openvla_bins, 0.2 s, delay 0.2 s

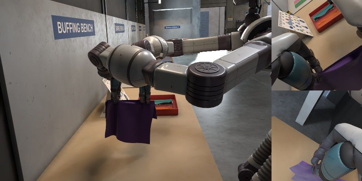R 49 39 1133, 5 97 24, -9 25 -96, 0, tips 22 51 152, 30 69 154, 6 67 153. L -96 41 1144, 5 97 24, -10 25 -96, 0, tips 21 -52 152, 30 -70 154, 6 -67 152. Base. Camera 586, -5 -97 -24

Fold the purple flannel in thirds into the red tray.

137 124 137 128 128 128 0 128 128 128 128 128 128 128 128 128 137 123 137 128 128 128 0 128 128 128 128 128 128 128 128 128 128 128 128
